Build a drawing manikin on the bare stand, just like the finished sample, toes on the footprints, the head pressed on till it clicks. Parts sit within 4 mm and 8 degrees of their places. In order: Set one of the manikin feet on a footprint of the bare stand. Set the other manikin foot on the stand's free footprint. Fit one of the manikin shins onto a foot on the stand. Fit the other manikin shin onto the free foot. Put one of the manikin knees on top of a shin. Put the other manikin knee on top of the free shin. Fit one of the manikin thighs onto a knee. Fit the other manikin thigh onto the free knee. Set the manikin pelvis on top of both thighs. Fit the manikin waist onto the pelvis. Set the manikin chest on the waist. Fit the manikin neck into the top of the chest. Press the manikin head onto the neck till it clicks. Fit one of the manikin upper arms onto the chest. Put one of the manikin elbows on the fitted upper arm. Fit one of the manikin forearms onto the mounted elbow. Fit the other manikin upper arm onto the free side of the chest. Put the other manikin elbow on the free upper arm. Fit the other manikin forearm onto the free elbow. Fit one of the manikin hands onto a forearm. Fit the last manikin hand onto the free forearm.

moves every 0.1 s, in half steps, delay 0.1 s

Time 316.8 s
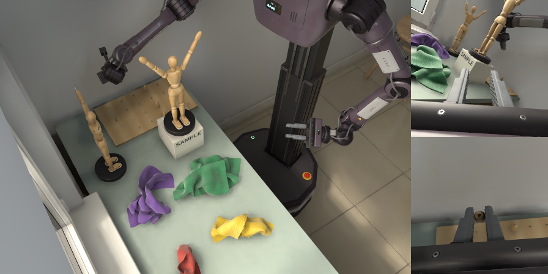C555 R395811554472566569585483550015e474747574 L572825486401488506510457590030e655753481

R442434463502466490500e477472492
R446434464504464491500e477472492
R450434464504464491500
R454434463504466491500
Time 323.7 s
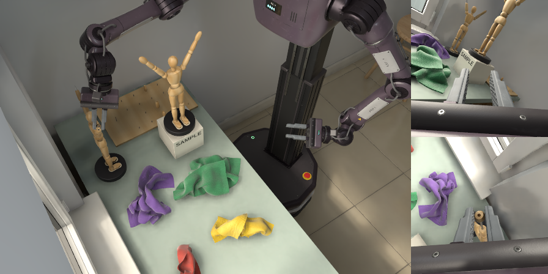C555 R410766447482590461403477490015e465714536 L572825486401488506510457590030e655753481

R499506508
R501504506
hold
hold
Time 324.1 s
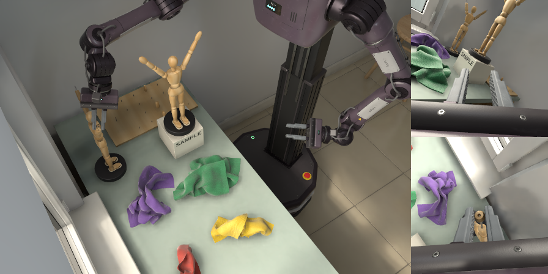C555 R410767447482590461403476490015e465715536 L572825486401488506510457590030e655753481

hold
R496516513
R490536523
R487546528
R487544528
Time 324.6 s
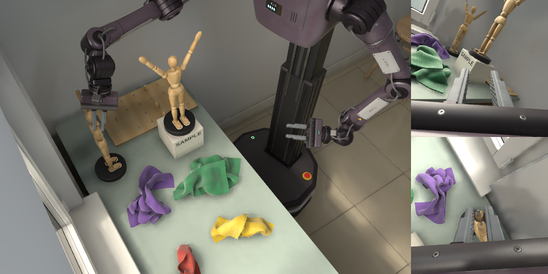C555 R408774451482591461403476490015e464718539 L572825485401488506510457590030e655753481

R490534523
R496518513
R499506506
hold
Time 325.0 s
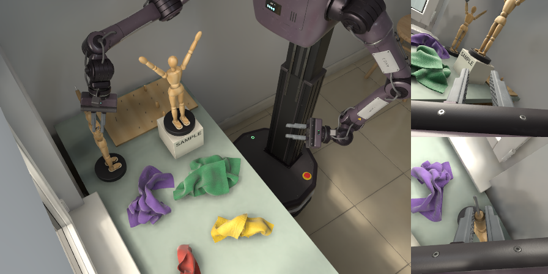C555 R406780454482590461403476490015e464720541 L572825486401488506510457590030e655753481

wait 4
R504498503500500500510
R504498503500500500508
hold
hold
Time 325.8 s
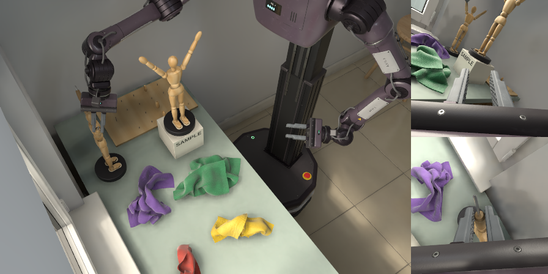C555 R406779454482591461403476490015e464720541 L572825486401488506510457590030e655753481

hold
hold
R507488497
R510472490
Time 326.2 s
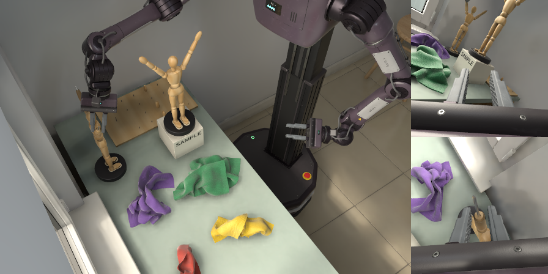C555 R406780454482591461403476490023e464720541 L572825486401488506510457590030e655753481

R518450477
R526430466
R527420462
R524424470
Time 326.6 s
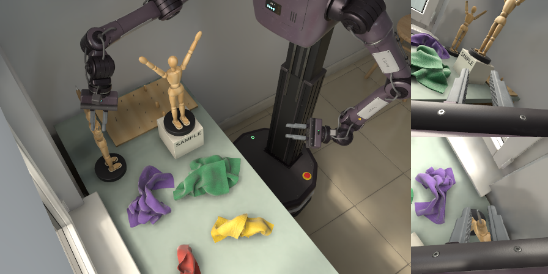C555 R410767447482590461403476490023e465713535 L572825486401488506510457590030e655753481

R511442494494502499500
R495466526484506499500e487534540
R490502555478508496500
R495534574475510489500
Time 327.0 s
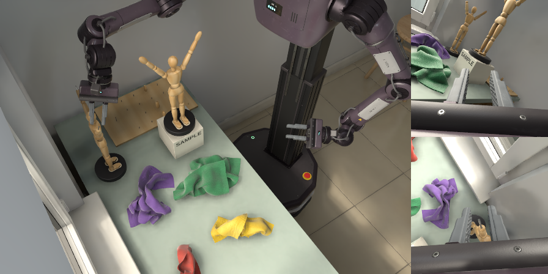C555 R411757446481588457403476493023e463714538 L572825485401488506510457590030e655753481

R504556578474514485504
R515566574477516484500
R522570567481514482500
R525570565483516483500e534564581
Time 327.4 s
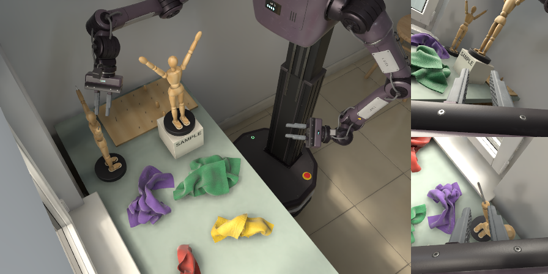C555 R412768462484581443401486507023e464733560 L572825486401488506510457590030e655753481

R525570565484518485500e543560579
R524572567486520485500
R524570569486520485500
R524568571488520488500
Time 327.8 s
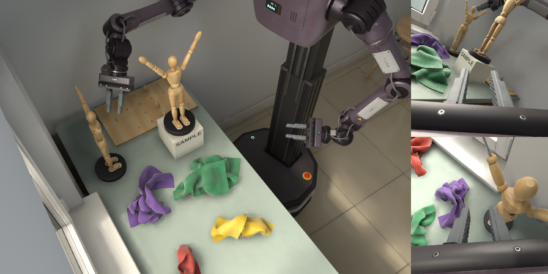C555 R417786479485575435403501523027e475747584 L572825486401488506510457590030e655753481

R521568573491522492500e558532571
R519566573493524495500e563528566
R521566573493526495500e566522563
R521566575492526497500e569516559
